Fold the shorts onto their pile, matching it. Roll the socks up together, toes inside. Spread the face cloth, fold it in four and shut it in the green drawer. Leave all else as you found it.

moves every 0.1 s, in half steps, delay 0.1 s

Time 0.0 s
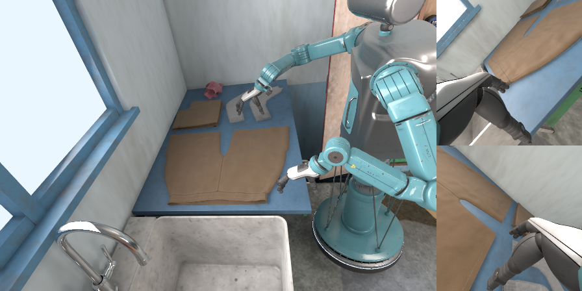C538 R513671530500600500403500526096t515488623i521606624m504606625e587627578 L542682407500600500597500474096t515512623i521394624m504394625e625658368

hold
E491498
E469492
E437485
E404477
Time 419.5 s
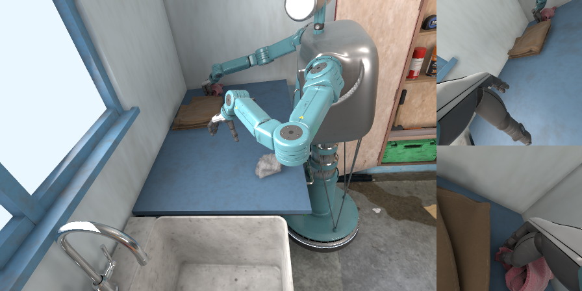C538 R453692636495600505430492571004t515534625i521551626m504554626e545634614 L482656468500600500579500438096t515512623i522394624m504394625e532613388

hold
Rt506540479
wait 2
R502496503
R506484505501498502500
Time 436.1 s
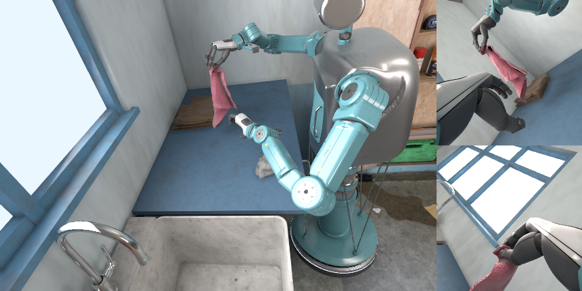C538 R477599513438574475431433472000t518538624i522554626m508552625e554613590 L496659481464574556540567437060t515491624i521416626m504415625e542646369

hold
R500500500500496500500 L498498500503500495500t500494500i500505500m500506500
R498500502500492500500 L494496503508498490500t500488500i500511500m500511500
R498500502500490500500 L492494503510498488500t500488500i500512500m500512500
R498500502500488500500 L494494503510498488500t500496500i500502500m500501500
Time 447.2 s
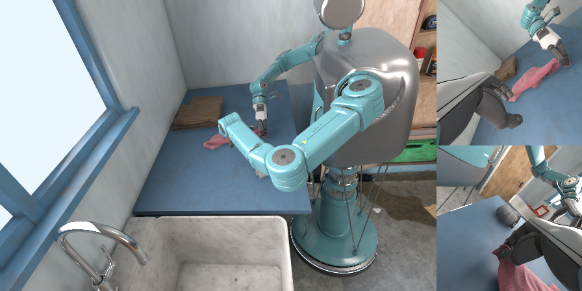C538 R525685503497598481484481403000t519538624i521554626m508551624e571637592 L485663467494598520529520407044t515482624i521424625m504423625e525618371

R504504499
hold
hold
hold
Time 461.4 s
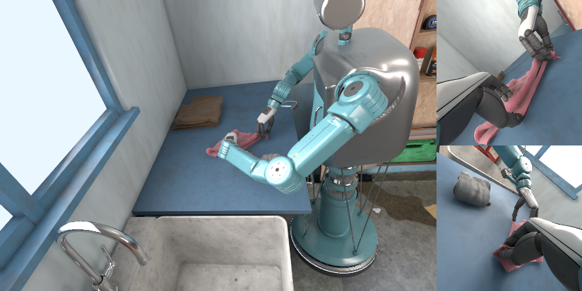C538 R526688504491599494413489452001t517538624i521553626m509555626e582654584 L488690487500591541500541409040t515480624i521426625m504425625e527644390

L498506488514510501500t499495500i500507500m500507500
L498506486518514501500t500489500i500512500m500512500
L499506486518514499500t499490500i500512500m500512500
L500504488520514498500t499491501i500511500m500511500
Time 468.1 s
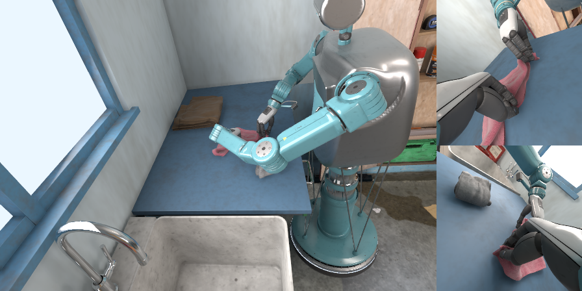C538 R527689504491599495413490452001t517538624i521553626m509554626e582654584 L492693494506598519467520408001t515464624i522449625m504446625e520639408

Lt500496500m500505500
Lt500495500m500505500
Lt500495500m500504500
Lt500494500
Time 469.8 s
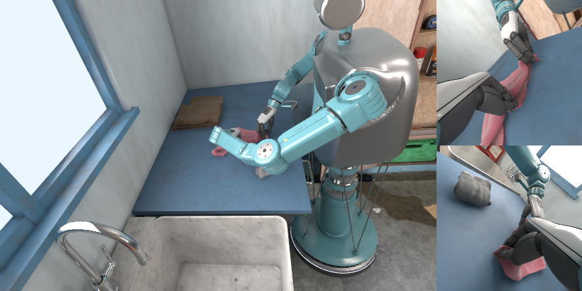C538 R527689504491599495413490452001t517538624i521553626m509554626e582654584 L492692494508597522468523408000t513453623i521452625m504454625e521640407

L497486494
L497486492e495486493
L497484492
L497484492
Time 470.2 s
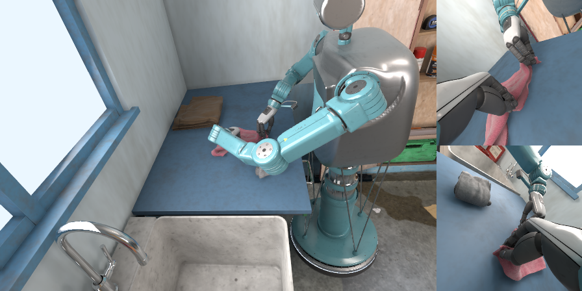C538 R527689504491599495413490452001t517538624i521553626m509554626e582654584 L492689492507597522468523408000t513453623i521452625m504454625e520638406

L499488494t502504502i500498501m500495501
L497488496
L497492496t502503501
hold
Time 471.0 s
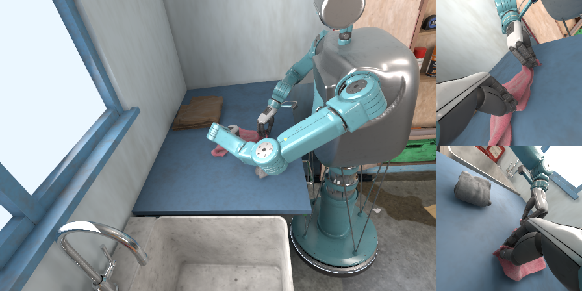C538 R527689504491599495413490452001t517538624i521553626m509554626e583654584 L491686491508597522468523408000t514456624i521450625m504451625e519636404

Lt501500499i500499500
Lt501499499i501499500
hold
Lt501498499
Lt501497499m500501500
hold
L502506502504502499500
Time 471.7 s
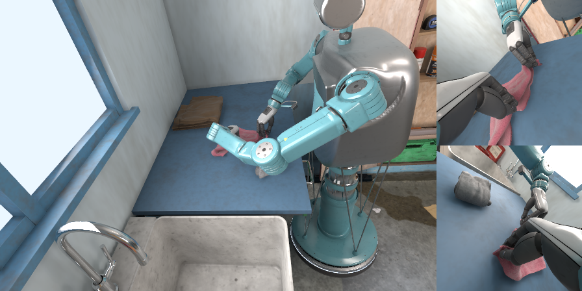C538 R527689504491599495413490452001t517538624i521553626m509554626e583654584 L491686491508597522468523408000t513458624i522452625m504450625e519636404

L506516501511504496500
L509524503517504493500
L507522505519504493500
L508518509515504495500t501498499m500501499
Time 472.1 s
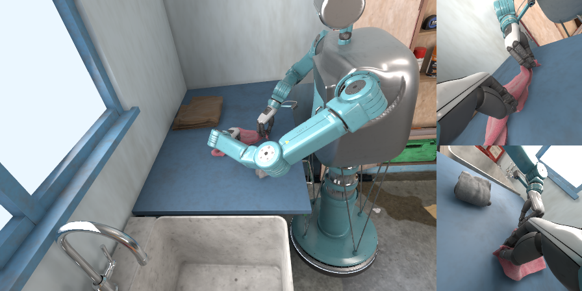C538 R527689504491599495413490452001t517538624i521553626m509554626e583654584 L493690492512595530466532412000t513458624i522452625m504450625e521640404

L508512513
L506506513t501497499i500499500m500503499
L503504508t503483493i499509496m501509497
L501506504t505469485i498518490m501513494
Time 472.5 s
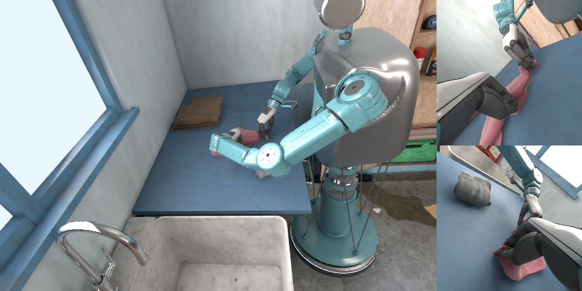C538 R527689504491599495413490452001t517538624i521553626m509554626e583654584 L494692494513593535466537414000t513459623i522452625m504451625e523643407

L500508500t507462479i497522487m501515492
L500506500
Li498521487
L500502500500500498500
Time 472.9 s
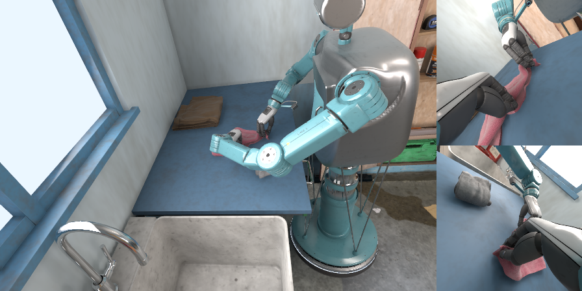C538 R527689504491599495413490452001t517538624i521553626m509554626e583654584 L494693495513593535466537414000t512454622i520455623m504451626e523644407

Lt508466481i498521488
hold
hold
Li497522487
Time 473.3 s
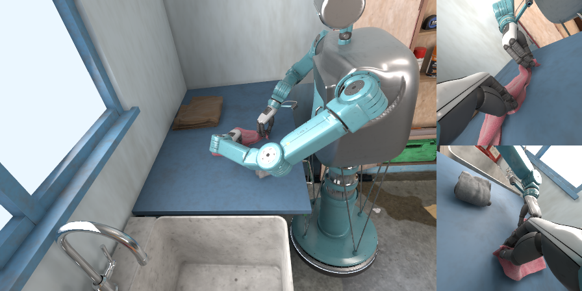C538 R527689504491599495413490452001t517538624i521553626m509554626e583654584 L494693494514593535466538414000t512453623i521455624m504451626e523644408

L500502502496500503500t507471484i498518490m501512492
L503500506492500503500t505493495i500499499m500497497
L503500508487500504500t503520502i501478502m500483500
L504500509483500507500t504526503i501472502m500477501
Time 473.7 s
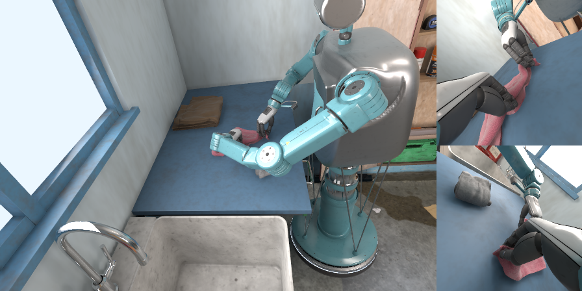C538 R527689504491599495413490452001t517538624i521553626m509554626e583654584 L494693495512594531465534412000t512453622i521452625m503448625e523643408

L504498511483500507500t503529503i501478501m500475500
L503502508485500505500t501524501i499485500m501482499
L503506506489500504500t501521500m501493499
L503506504491500504500t501518500m501499500
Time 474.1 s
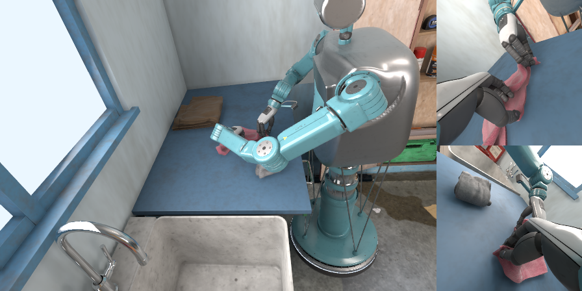C538 R527689504491599495413490452001t517538624i521553626m509554626e583654584 L495692497508598520464522409037t515476624i522426626m504422625e520639410

L503508504492500503500t501516500
L503508506492500501500m500501500
L503508506494500501500
L503508504494500501500t500504500i500502499
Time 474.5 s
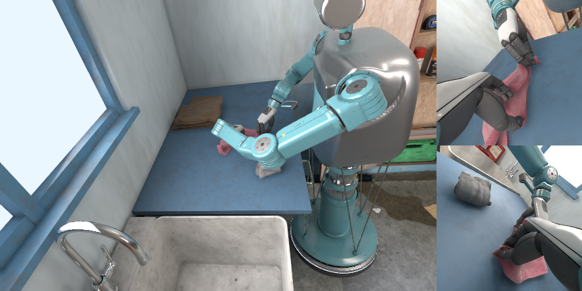C538 R527689504491599495413490452001t517538624i521553626m509554626e583654584 L496692498505599515464516408048t515487623i521424626m504424625e519638411

L503508504t500489500i500508499m500503500e495492505
L503506504496500501500t501476497i500514497m500506499e495492505
L503506506t502466494i500519496m500509498
L503504508498500500500t502476495m500508498
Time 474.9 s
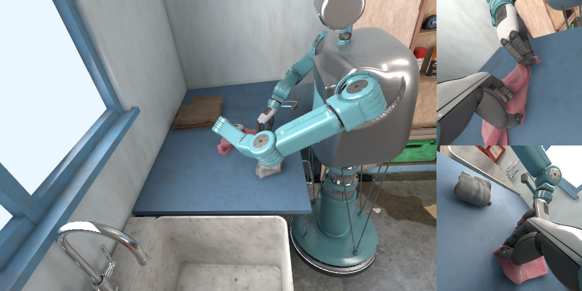C538 R527689504491599495413490452001t517538624i521553626m509554626e582654584 L496692499504599511464512408028t515474622i521434624m504428624e518636413

Lt501493499i500505499m500506499
L500500502t499505503i500499502m500504501
Lt498519506i500485504m500495503
Lt499523504i500481503m500487502
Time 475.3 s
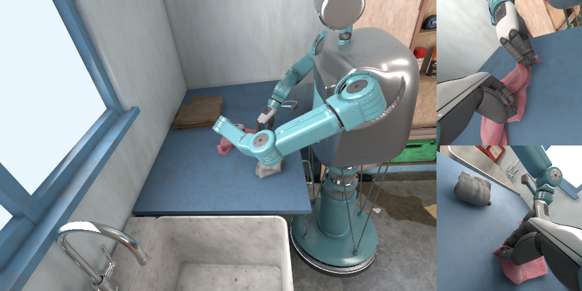C538 R527689504491599495413490452001t517538624i521553626m509554626e582654584 L496693500504599510464511408009t516462621i521442623m504435624e518636414

Lt499520502m500485501
Lt500517501m500488500
Lt500513500m500496500
Lt500511500m500502500
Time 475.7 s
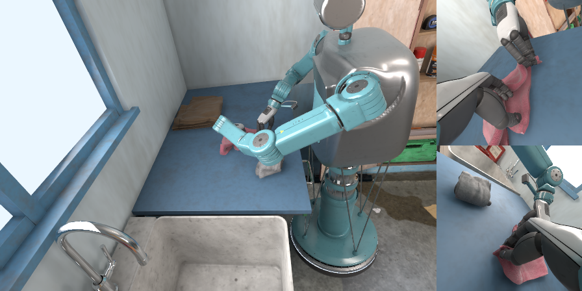C538 R527689504491599495413490452001t517538624i521553626m509554626e582654584 L496692500504599511464511408044t515481624i521424625m504420625e518636414

Lm500504500
Lt500506501
hold
Lt500503501
hold
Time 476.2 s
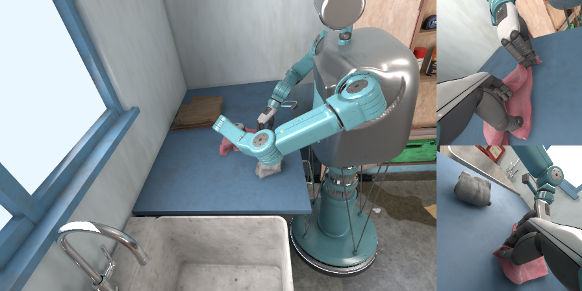C538 R527689504491599495413490452001t517538624i521553626m509554626e582654584 L496692500504599510464511408048t515486624i521424625m504423625e518635414

L500506498498500500500t501502501
L500508500494500501500t501501501
L500508500492500501500
L500508500492500503500t501500500
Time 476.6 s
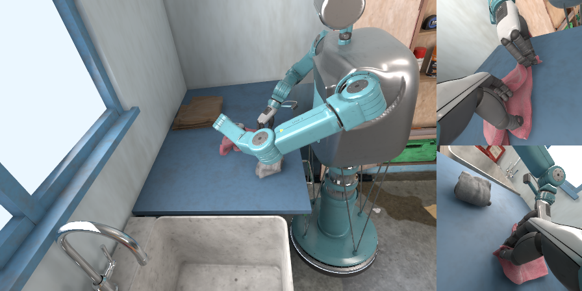C538 R527689504491599495413490452001t517538624i521553626m509554626e582654584 L496692501503600507463508407047t515486625i521424625m504423625e518635415

L500508500494500503500
L502508500494500501500t500499500
L502508500494500501500
hold
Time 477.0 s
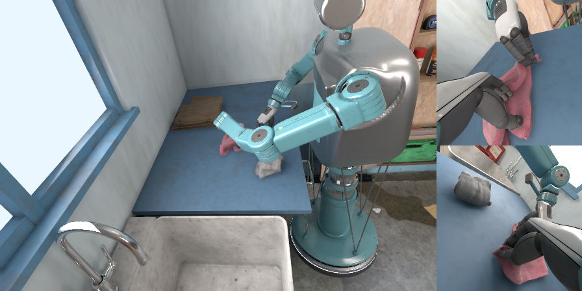C538 R527689504491599495413490452001t517538624i521553626m509554626e582654584 L496693501501600503463503407046t515485625i521424625m504423625e517633416

Lt500499500m500501500
Lt500498500
hold
L500506498t500494500i500505500m500505500
L499506494
L499506492m500505500
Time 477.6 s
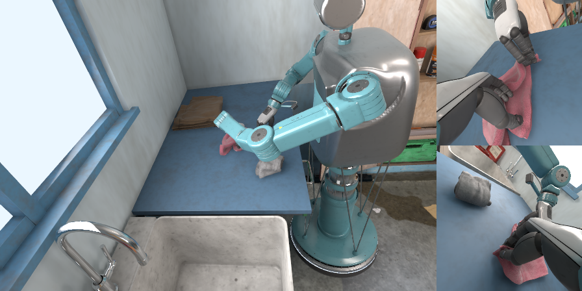C538 R527689504491599495413490452001t517538624i521553626m509554626e582654584 L496693501500600502463502407042t515483625i521426625m504425625e517633417

L499506492t500494499i500505500m500505500
L499506492t500495499m500505500
L499506492502500498500t500495500i500505500m500505500
L497506492t500496500i500505500m500505500
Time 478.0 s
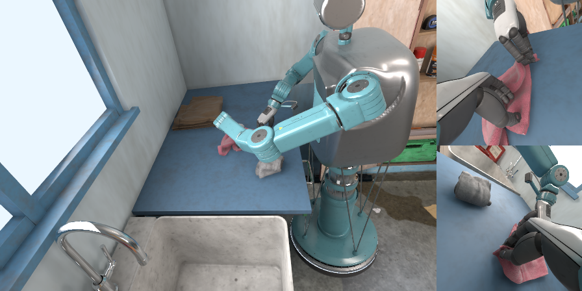C538 R527689504491599495413490452001t517538624i521553626m509554626e582654584 L496693499501600502463502407031t515477624i521431625m504431625e517633416

L497506492i500505500m500505500
L497506492500500500500t500496500i500505500m500505500
L496506491t500496500i500505500m500505500
L496506491502500500500t500496500i500505500m500505500
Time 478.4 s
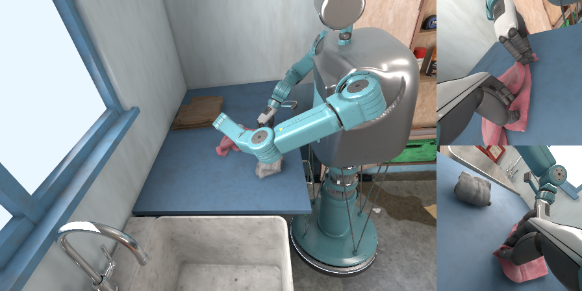C538 R527689504491599495413490452001t517538624i521553626m509554626e582654584 L496693498501600503463504407022t515473624i521436625m504436625e517633415

L499506492502500498500t500496500i500505500m500505500
L499506492502500498500t500497500i500506500m500505500
L499506492502500498500t500496501i500506500m500506500
L497506494504500497500t500496500i500506499m500506499
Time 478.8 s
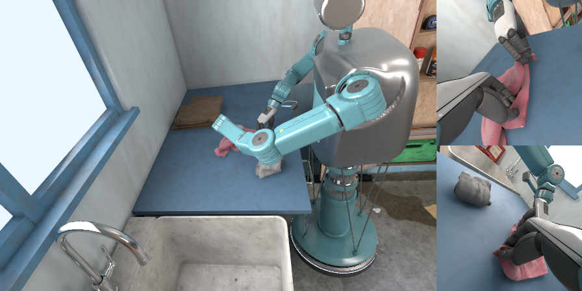C538 R527689504491599495413490452001t517538624i521553626m509554626e582654584 L495693497502600505463506407012t515468624i521442626m504441626e518634413

L497506494504500497500t500496500i500507499m500506499
L499506494504500499500t500494500i500507500m500506500
L499506496
Lt500494500i500507499m500505500
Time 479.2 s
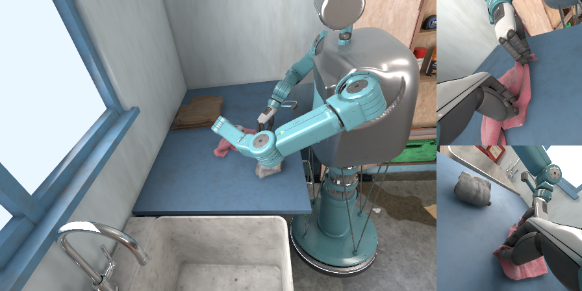C538 R527689504491599495413490452001t517538624i521553626m509554626e582654584 L495692497503600508463509407004t515465625i521446626m504447626e518635412

Lt500498499i500503499m500507499
Lt502480493i498514495m500508496
Lt504465484i497523489m501513492
Lt506454476i496528484m501515490
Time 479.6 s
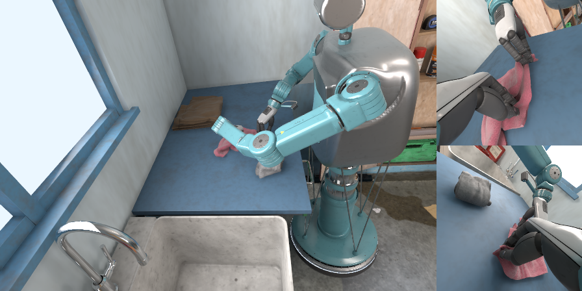C538 R527689504491599495413490452001t517538624i521553626m509554626e582654584 L495692497503600508463509408002t515466626i521449626m504449627e518635412

Li497528485
Lt506456477
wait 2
R498496500 L500498498
R498490502500498500500 L500484498
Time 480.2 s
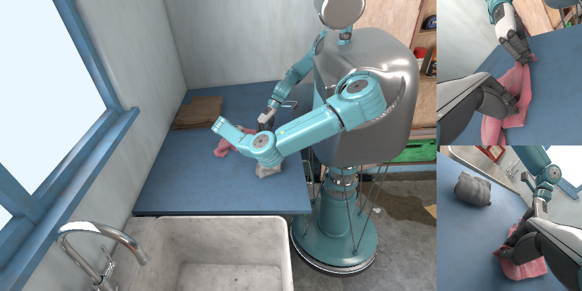C538 R527689504491599495413490452001t517538624i521553626m509554626e582654584 L495692497502600508463509407001t515464625i521449626m506447627e518635412

R498484502 L500470498500498498500
R499480504500496500500 L498462500
R497478505500494500500 L496460501502494500500
R495476507500492502500 L494460499502490500500
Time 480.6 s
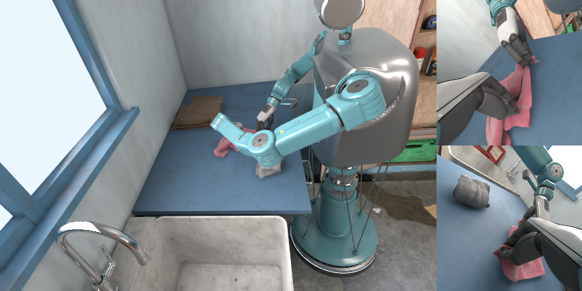C538 R526686504491599495414490451001t517538624i521553626m509554626e581653585 L495687496503600508464509407001t515464625i521449626m506447627e517633411

R490470510498490502500 L491462497502486500500e494478477
R484468513496488503500 L489464496504482499500e493478475
R479466518496488503500 L485464495506478499500
R473464521498486502500 L481462493506476499500
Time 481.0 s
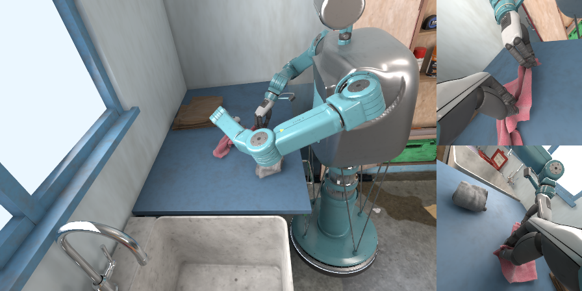C538 R524679506490599493418488445001t517538624i521553626m509554626e579648589 L493679496502599510474511404001t515464625i521449626m506447627e516629406

R468460524498486502500 L478462492506476499500
R464460525497486505500 L478464492506476499500
R464460525497486505500 L478464492504476499500
R464460525496486503500 L476462492504476499500
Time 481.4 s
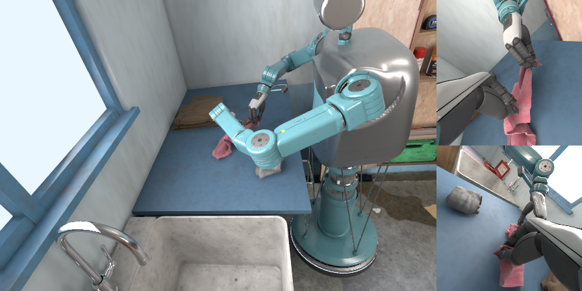C538 R517671511489599490424485436001t518538624i521553626m509554626e577639593 L489670495501599515492515401001t515464625i521449626m506447627e515625400

R463460523498484502500 L479462494506476499500
R465462521498486502500 L481462495504476501500
R465462521498486502500 L483462495504476501500
R463462521496486503500 L483464495504476501500
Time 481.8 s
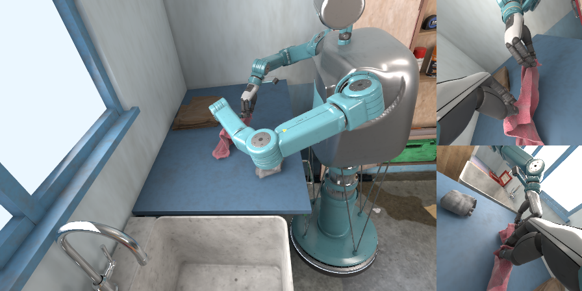C538 R509662516488598487432482429001t518538624i521554626m509554626e575633596 L484662494498598518510518402001t515464625i521449626m506447627e515621396

R463462519496486503500 L481464495502476502500e498472486
R463462519496486503500 L481464495502476502500
R461464519498486502500 L483462495504476501500
R460466517498486502500 L483464497504478501500
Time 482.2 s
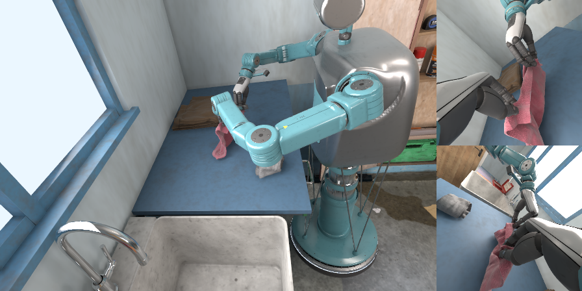C538 R501654520487598483441479422001t518538624i521554626m509554626e571629596 L480654493494598520527521406001t514464625i521449626m506447627e514616394

R462466515498488500500 L483466497502478502500
R462466517498488500500 L483466497502476502500
R462466517498488502500 L486466499502478502500
R464468515496488503500 L486468499502480502500
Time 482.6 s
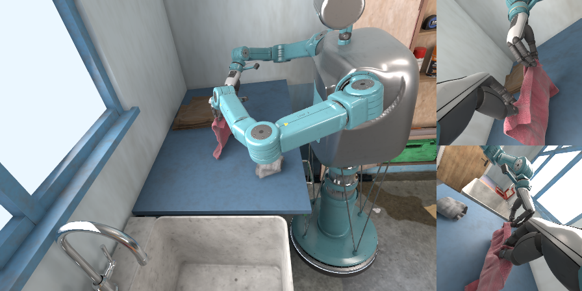C538 R493646523488597480449476417001t518538624i521554626m509554626e564627593 L476646493489597521543524413001t514464625i521449626m506447627e514613393

R464470513496490503500 L486468501502480502500
R464470513498492502500 L488470500502480502500
R466472512498492500500 L488470500503482504500
R468474512498492500500 L488472500503482504500
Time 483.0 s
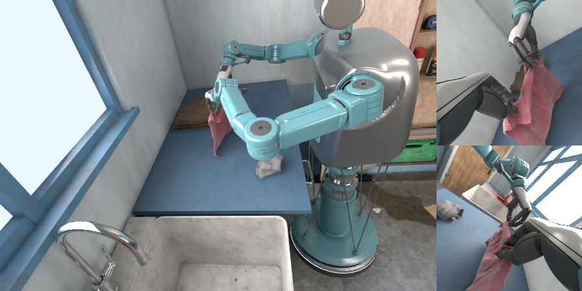C538 R485639525488596476457473414001t518538624i521554626m509554626e558625589 L473639493485596522555526421001t514464625i521449626m506447627e513610394

R468476512498494502500 L490474500503484504500
R468476512498494502500 L490476500502484502500
R469478510498494500500 L491478497500484502500e497484507
R471480509498496500500e477480484 L492478499500486502500e497484507
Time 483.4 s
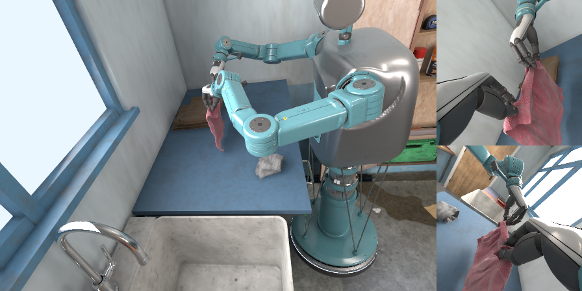C538 R478633527489595472463470412001t518538624i521554626m509554626e551622585 L471633493480595522564530429001t514464625i521449626m506447627e513608395

R481488507500498502500 L494486499500490502500e499490504
R491496506
hold
hold
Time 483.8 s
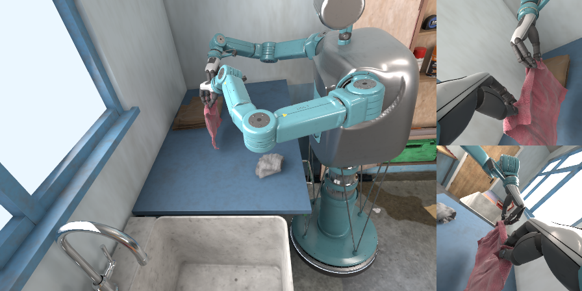C538 R474630528488595471466468412001t518538624i521554626m509554626e548619582 L469630494477595522569531435001t514464625i521449626m506447627e512605397

hold
hold
hold
hold
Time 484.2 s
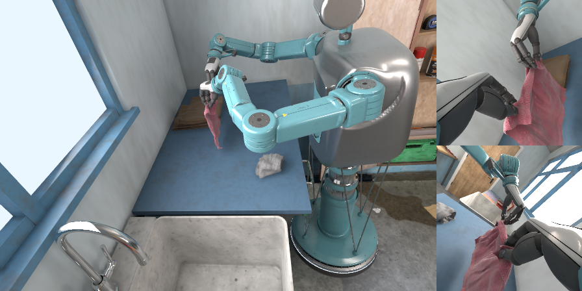C538 R474630528488595471466468412001t518538624i521554626m509554626e548619582 L469630494477595522569531435001t514464625i521449626m506447627e512606397

hold
hold
hold
hold
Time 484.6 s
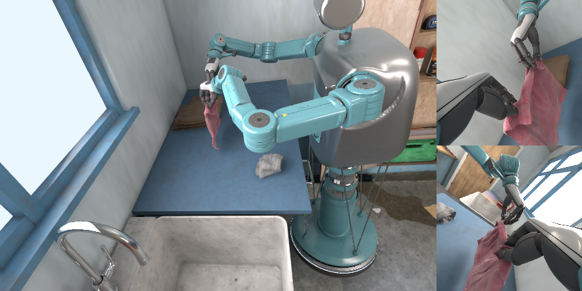C538 R474630528488595471466469412001t518538624i521554626m509554626e548619582 L469630494477595522569531435001t514464625i521449626m506447627e512606397

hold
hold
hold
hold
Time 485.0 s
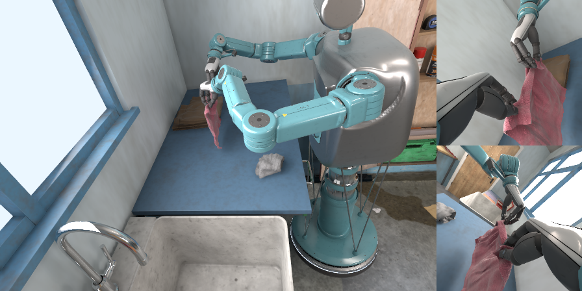C538 R474630528488595471466469412001t518538624i521554626m509554626e548619582 L469630494477595522569531435001t514464625i521449626m506447627e512606397

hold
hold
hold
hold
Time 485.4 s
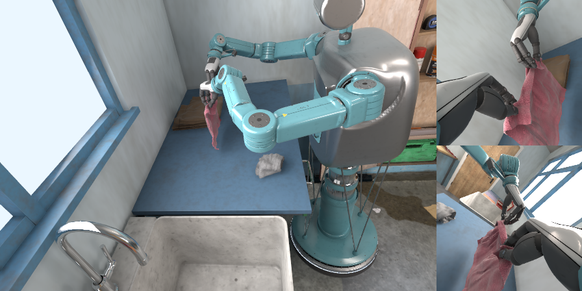C538 R474630528488595471466469412001t518538624i521554626m509554626e548619582 L469630494477595522569531435001t514464625i521449626m506447627e512606397

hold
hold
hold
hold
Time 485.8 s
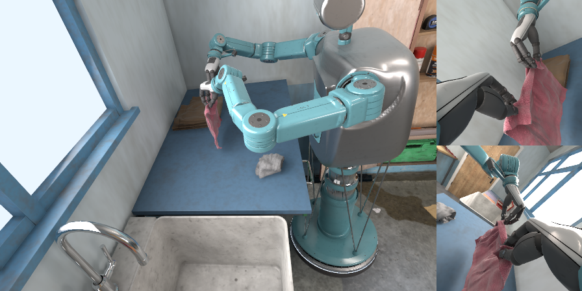C538 R474630528488595471466469412001t518538624i521554626m509554626e548619582 L469630494477595522569531435001t514464625i521449626m506447627e512606397

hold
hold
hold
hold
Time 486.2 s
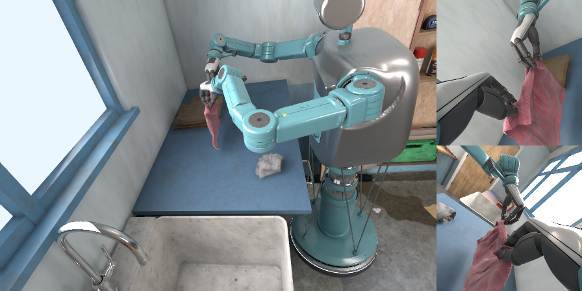C538 R474630528488595471466469412001t518538624i521554626m509554626e548619582 L469630494477595522569531435001t514464625i521449626m506447627e512606397

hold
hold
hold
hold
